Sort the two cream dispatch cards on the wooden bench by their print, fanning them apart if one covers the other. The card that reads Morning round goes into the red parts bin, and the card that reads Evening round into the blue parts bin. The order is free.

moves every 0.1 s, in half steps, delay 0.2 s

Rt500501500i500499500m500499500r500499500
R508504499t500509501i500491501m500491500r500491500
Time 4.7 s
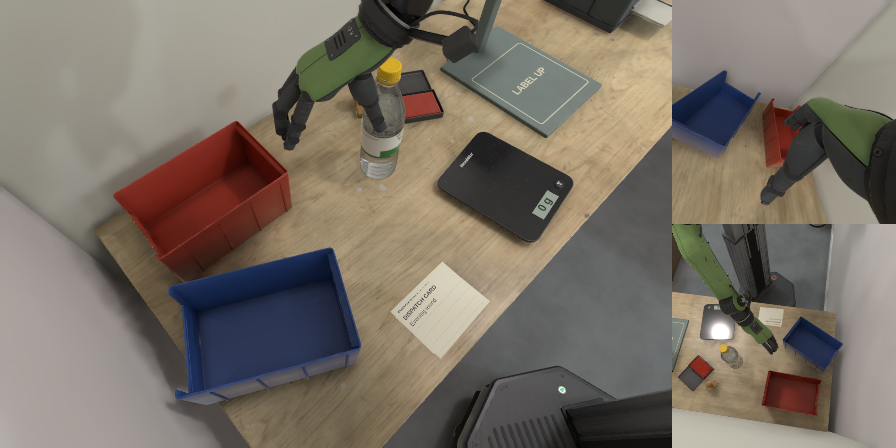C561 R496601337500600500402500482096t515488623i521606624m504606625r487607622e572502340

R520508500497498503500t500512501i500487501m500488500r500488500
R529512500496498506500t500515501i500486501m500488500r500488500
R534516503497498508500t500513500i500488500m500488500r500488500
R538520501497498508500t500512500i500489500m500488500r500488500
R539524498495498509500t500512500i500489500m500488500r500488500
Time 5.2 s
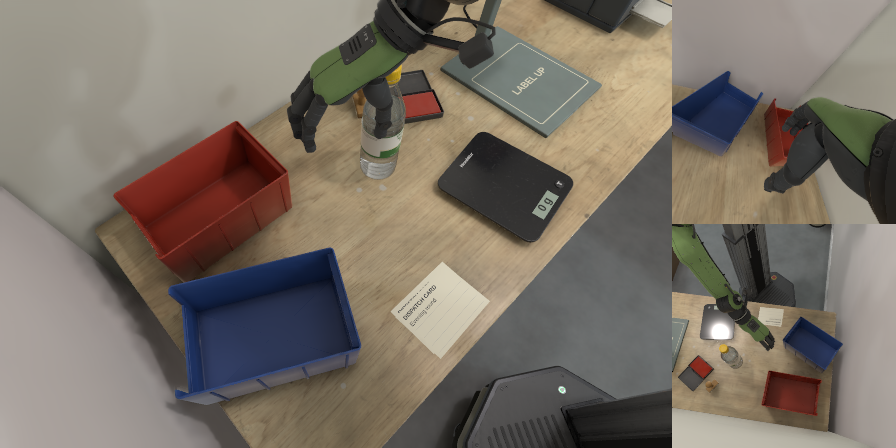C561 R501603337497600498402497481074t515502624i521590626m504593625r488593622e576504344

R541526495495498509500t500512500i500488500m500488500r500488500
R543530494496498511500t500510500i500488500m500488500r500488500
R542534492494498511500t500509500i500487500m500488500r500488500
R542538492494498511500t500509500i500487500m500488500r500488500
R542538490496498511500t500510500i500494500m500489500r500490500
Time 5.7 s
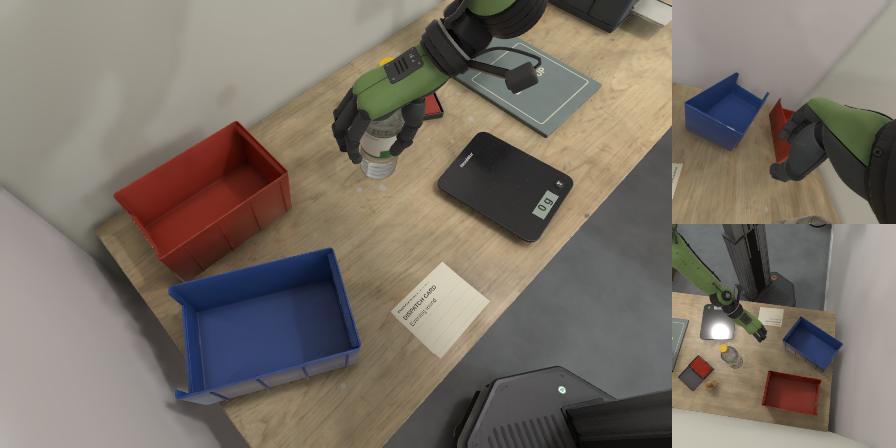C561 R511611336488599494403487480038t515520624i521572626m504574625r488574622e590514354

R540540487496498511500t500509500i500495500m500494500r500494500
R537542484496498511500t500504500m500496500r500497500
R534542483499500512500t500500499m500499500
R531542482498500510500t500505498i500496498m500497499
R529542483498500510500t500502500i500500499m500500499
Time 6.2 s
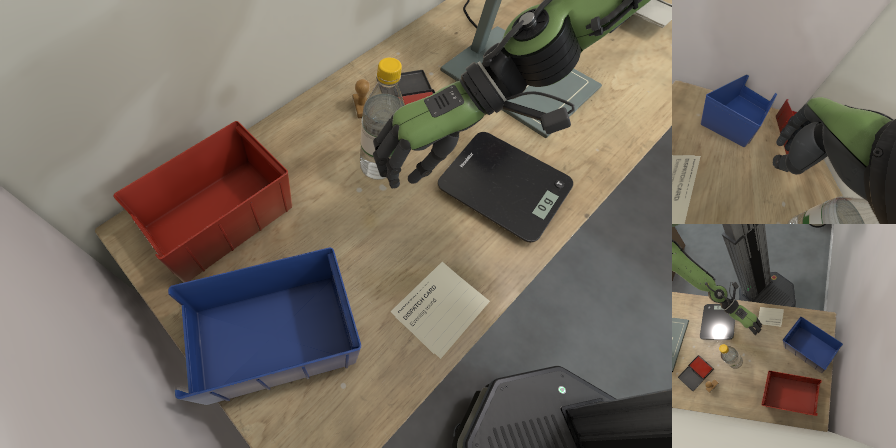C561 R521622333478597490405476479015t515531625i521561626m504561626r488562622e608533360

R527540482498500510500i500501500
R524538481499500507500m500501501
R522538481499500507500m500500501
R521536482501502506500
R519534483501502506500
